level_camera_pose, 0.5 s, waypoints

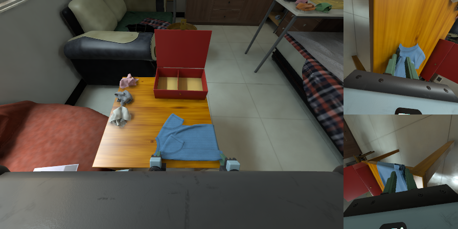R 272 653 126, 1 70 71, -2 71 -70, 24. L -70 649 137, 2 71 71, 0 -71 71, 24. Base. Head 0 58. Camera 1217, 0 85 53, 100 0 0
R568663281501570571498571430024 L483662284502571571500429571024 B500500500 E500500

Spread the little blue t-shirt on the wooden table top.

R568664281501571571498571429024 L482662284502571571500429571024
